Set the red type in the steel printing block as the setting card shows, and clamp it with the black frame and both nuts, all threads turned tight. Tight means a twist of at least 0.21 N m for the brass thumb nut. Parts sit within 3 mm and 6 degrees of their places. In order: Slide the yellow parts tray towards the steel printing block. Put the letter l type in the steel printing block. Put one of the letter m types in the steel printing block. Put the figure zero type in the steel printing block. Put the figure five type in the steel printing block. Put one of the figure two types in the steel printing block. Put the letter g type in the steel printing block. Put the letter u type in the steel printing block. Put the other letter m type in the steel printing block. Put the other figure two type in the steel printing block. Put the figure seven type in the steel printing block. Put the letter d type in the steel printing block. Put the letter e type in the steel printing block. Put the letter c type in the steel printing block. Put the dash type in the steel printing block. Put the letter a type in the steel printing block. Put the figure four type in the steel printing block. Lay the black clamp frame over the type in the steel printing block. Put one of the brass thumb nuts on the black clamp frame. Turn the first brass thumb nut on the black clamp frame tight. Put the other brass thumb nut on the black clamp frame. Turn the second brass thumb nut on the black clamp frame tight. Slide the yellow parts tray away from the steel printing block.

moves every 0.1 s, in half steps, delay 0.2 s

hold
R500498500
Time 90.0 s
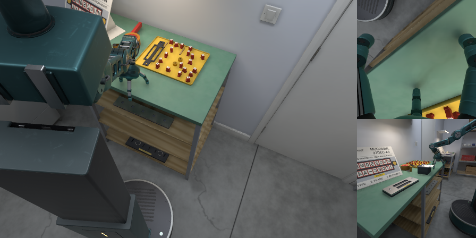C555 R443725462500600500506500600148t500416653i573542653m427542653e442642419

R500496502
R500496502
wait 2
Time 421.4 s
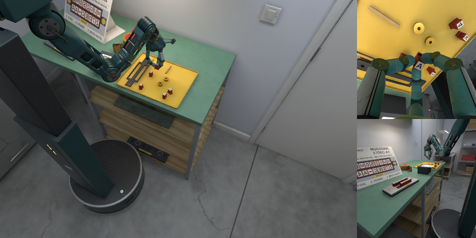C555 R470703489505599484470486406015t500488650i516509653m485508653e419684452

R390496569498468510500
R387496567499468509500
R386496564501468506500
R387496561502468506500
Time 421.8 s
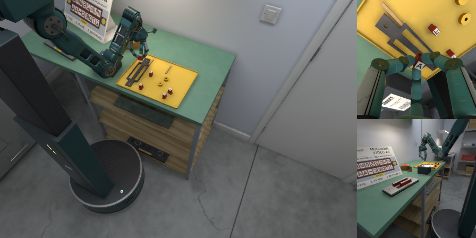C555 R446702504503598482494482402015t500488650i516509653m485508653e411685458

R385496557503468507500
R385496556503468507500
R384498554504470505500
R380498551504470505500
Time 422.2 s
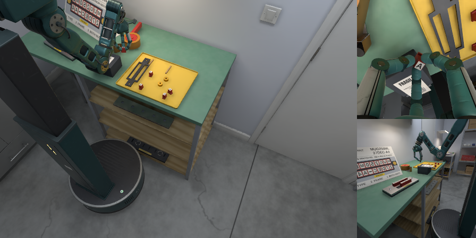C555 R420701517503599484519484403015t500488650i516509653m485508653e402685464

R381498546505470507500
R379496543507472506500
R378496541507474506500
R379498538507474506500
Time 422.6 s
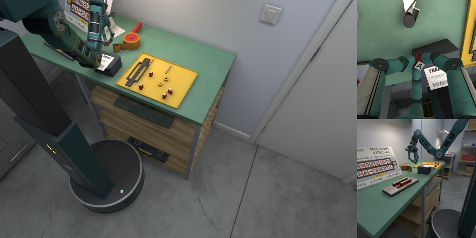C555 R394701528503599487542487410015t500488650i516509653m485508653e392683469

R379500536507474506500
R377500533509474505500
R376500531509476505500
R375502527509478505500
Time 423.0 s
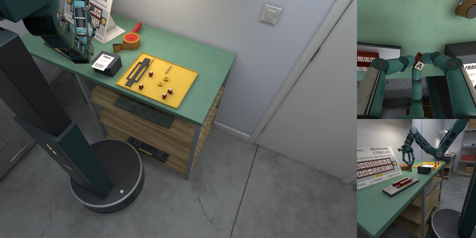C555 R367700536502600493559493420015t500488650i516509653m485508653e381680474

R376504525510478504500
R376508525510480504500
R377514522512480502500
R379522521512480497500
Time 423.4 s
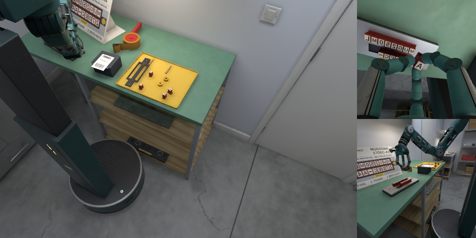C555 R335701543501600500574499432015t500488650i516509653m485508653e369675477

R400532516510484493500
R437540510507488495500
R472536505505494496500
R495518504
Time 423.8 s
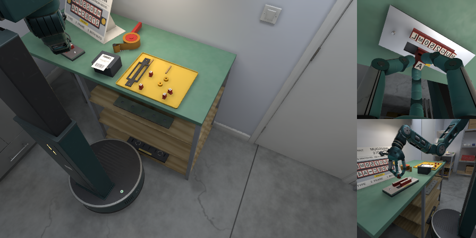C555 R315707546504600506581500441015t500488650i516509653m485508653e358670478

hold
hold
hold
hold
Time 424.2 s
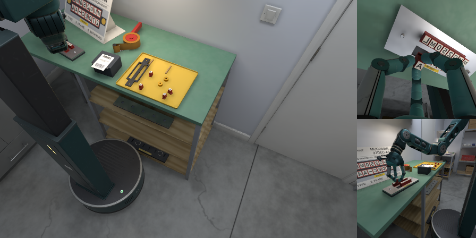C555 R313710546505600507582500443015t500488650i516509653m485508653e358670478

R500500500
hold
hold
R507504495500498500500
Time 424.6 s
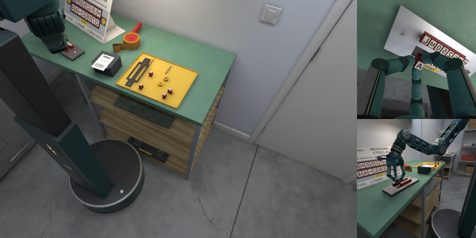C555 R313710547505600507582500443015t500488650i516509653m485508653e358670478

R514512487502496499500
R515522489
R508528494500498500500
R502528499
